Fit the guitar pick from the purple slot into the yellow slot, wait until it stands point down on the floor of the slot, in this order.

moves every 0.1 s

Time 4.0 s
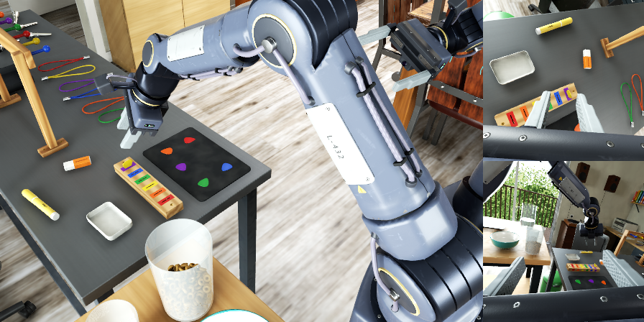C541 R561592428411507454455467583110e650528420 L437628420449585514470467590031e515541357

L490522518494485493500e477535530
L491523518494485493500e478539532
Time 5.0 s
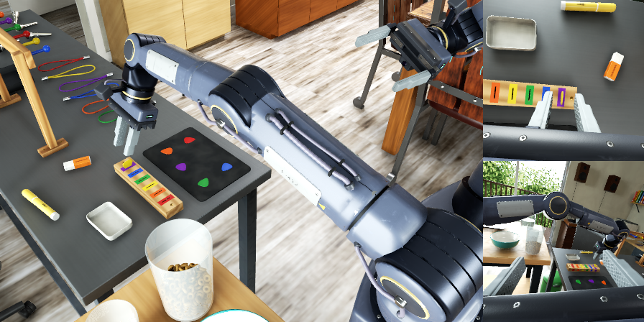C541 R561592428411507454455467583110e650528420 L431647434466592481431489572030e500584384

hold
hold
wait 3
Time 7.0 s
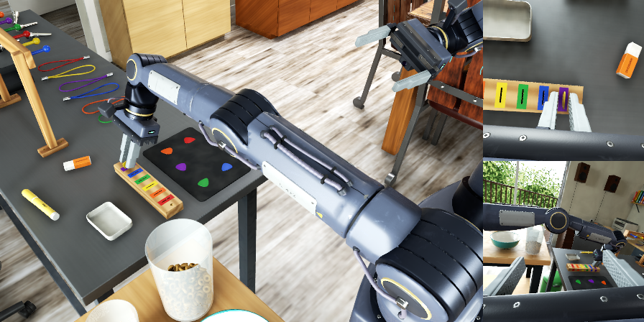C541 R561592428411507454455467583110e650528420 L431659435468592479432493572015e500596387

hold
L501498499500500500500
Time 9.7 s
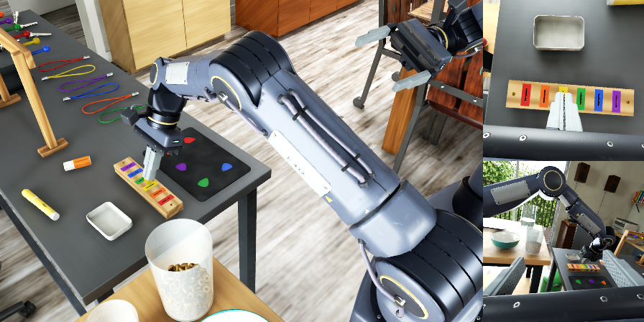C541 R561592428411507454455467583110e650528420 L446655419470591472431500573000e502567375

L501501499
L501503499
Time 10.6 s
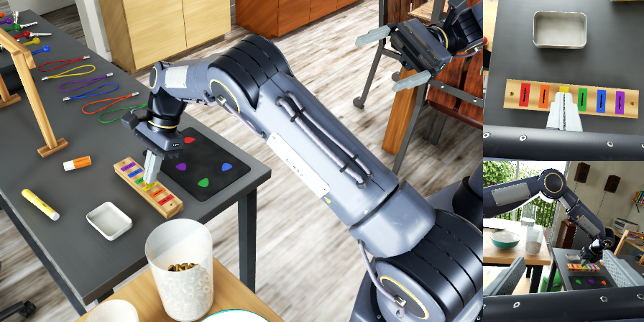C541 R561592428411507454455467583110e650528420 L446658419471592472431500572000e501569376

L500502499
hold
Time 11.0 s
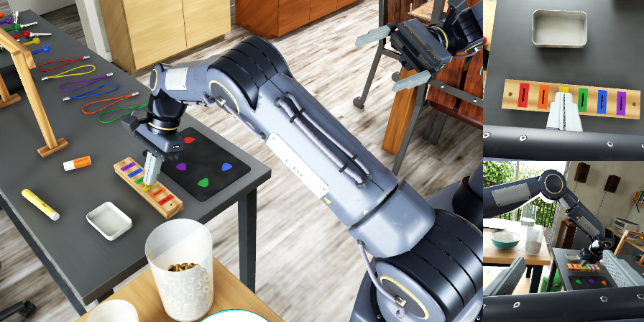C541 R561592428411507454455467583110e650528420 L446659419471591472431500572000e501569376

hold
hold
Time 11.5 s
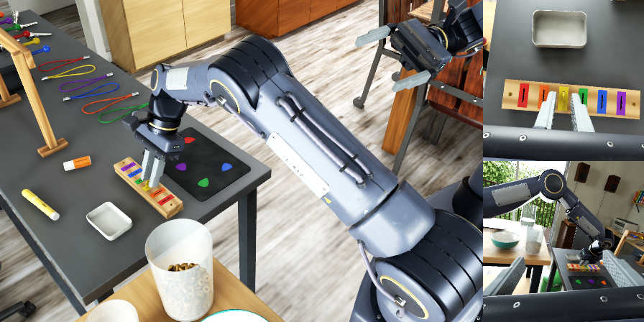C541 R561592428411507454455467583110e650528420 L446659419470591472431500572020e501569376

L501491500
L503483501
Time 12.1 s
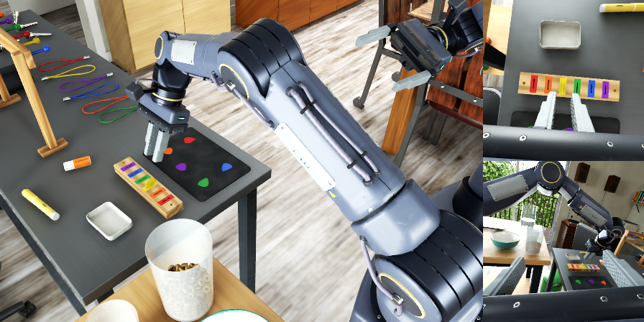C541 R561592428411507454455467583110e650528420 L451641423470591472431500572020e505563375

L512474510
L508485506
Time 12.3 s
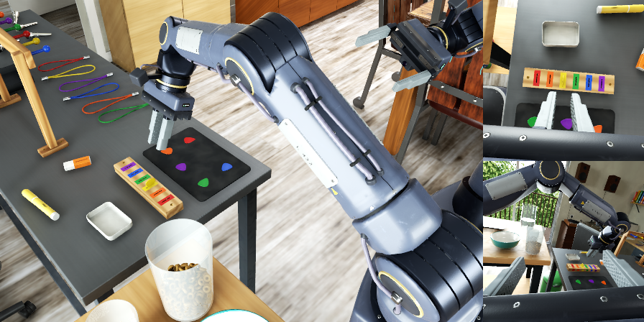C541 R561592428411507454455467583110e650528420 L453637425470591472431500572020e507561376

L504492503
hold
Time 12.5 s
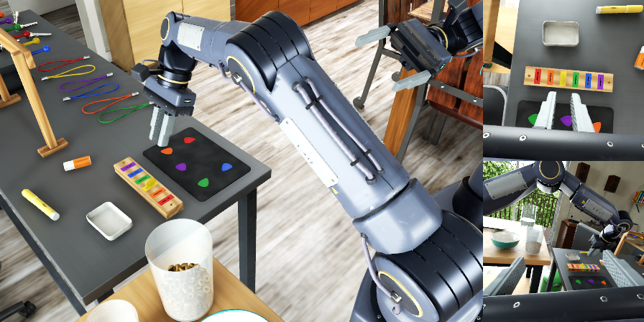C541 R561592428411507454455467583110e650528420 L453635426470591472431500572020e508561376

hold
hold
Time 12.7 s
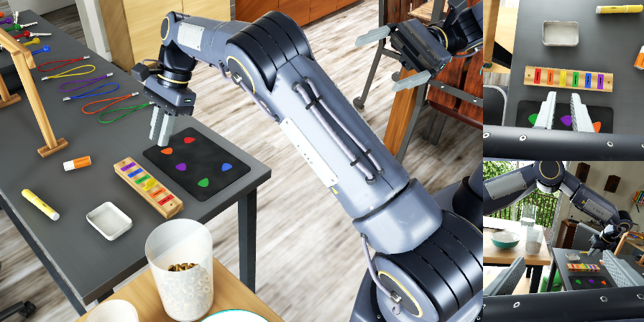C541 R561592428411507454455467583110e650528420 L453636426470591472431500572020e508561376

hold
hold
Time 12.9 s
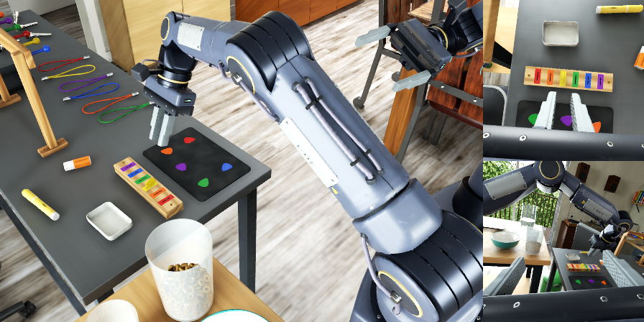C541 R561592428411507454455467583110e650528420 L453636426470591472431500572020e508561376

hold
hold
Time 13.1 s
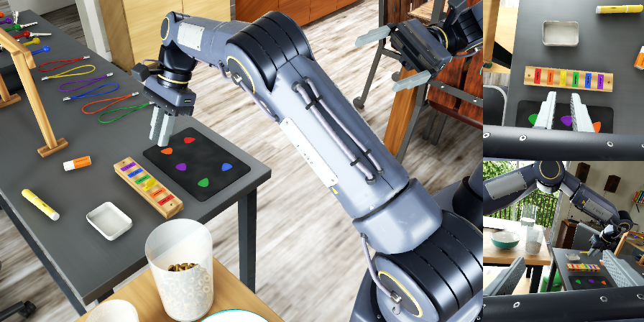C541 R561592428411507454455467583110e650528420 L453636426470591472431500572020e508561376

hold
hold
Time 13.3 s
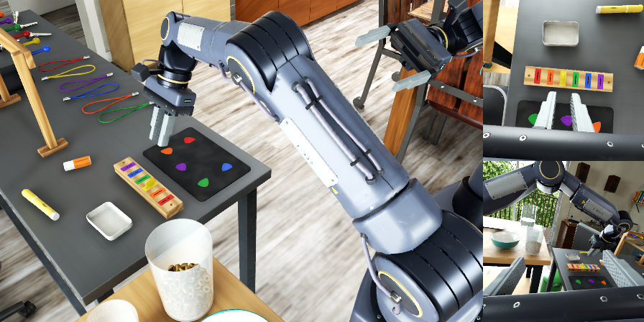C541 R561592428411507454455467583110e650528420 L453636426470591472431500572020e508561376

hold
hold
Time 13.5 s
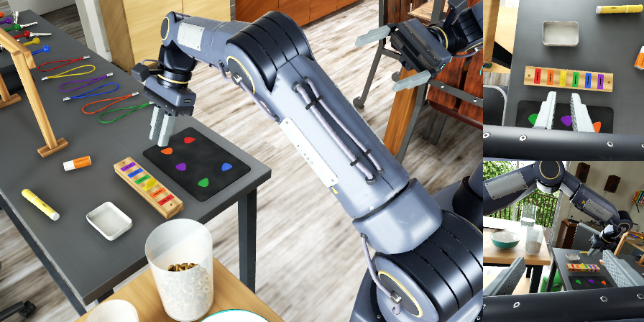C541 R561592428411507454455467583110e650528420 L453636426470591472431500572020e508561376

hold
hold
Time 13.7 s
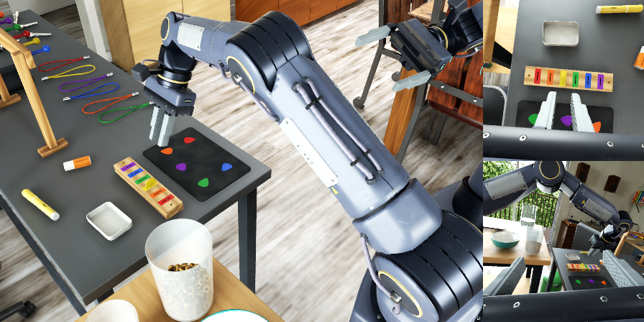C541 R561592428411507454455467583110e650528420 L453636426470591472431500572020e508561376

hold
hold
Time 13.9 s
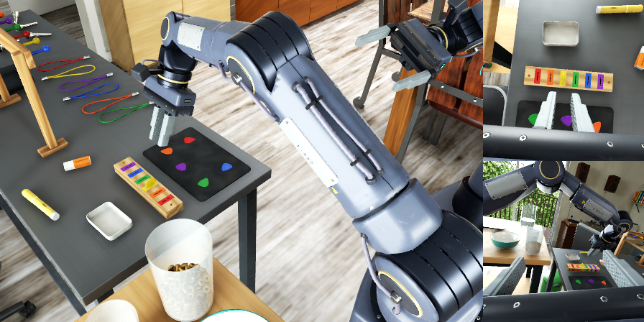C541 R561592428411507454455467583110e650528420 L453636426470591472431500572020e508561376

done
